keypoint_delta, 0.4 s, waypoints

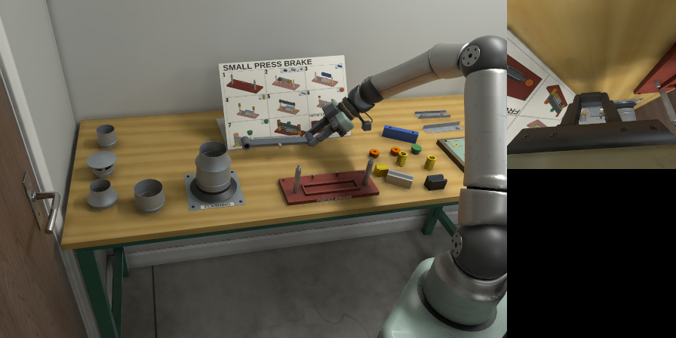R 212 722 1076, -71 70 -12, 17 0 -99, 34. Base. Camera 777, 3 62 78, 100 -5 0

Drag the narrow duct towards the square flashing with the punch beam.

R362483483499493504486492524 B500500500
